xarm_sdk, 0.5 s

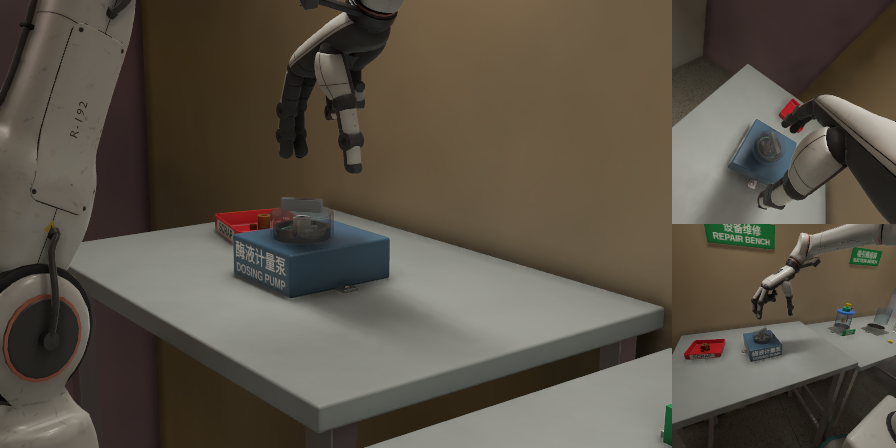R 615 180 191, -1 0 -100, 21 98 0, 126, tips 21 -7 177, 34 140 178, 9 141 178, -14 57 94, -30 56 85. Camera -326 -796 408, 69 69 -23, 71 -70 0
arm.set_servo_cartesian([614.7, 179.5, 191.3, -179.8, -0.4, 168.1])
arm.set_gripper_position(787)
arm.move_thumb(21.1, -7.2, 176.7)
arm.move_index(33.9, 140.1, 178.2)
arm.move_middle(9.3, 140.5, 177.9)
arm.move_ring(-14.3, 57.5, 93.5)
arm.move_little(-30.0, 55.9, 84.6)

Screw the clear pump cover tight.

finish()
